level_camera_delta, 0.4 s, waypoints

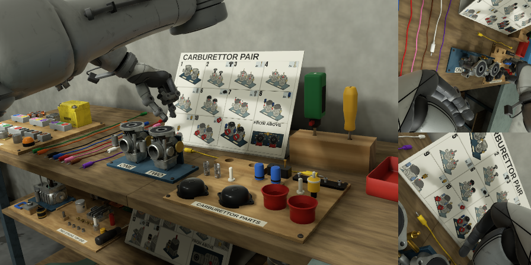R -99 237 940, 38 90 -22, 61 -6 79, 6, tips 16 35 134, 17 66 136, 7 47 80, -11 44 71. L -414 116 1092, 28 -18 -94, -47 -88 3, 22, tips 15 -31 134, 25 -69 136, 6 -70 135, -11 -70 131. Base. Camera 1204, -2 30 95, 100 8 0

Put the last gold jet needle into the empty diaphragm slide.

R646522434498500503499t500501500i500500500m500500499r500500500 L499500500500500500501t500500501i500500500r500500500 B500500500
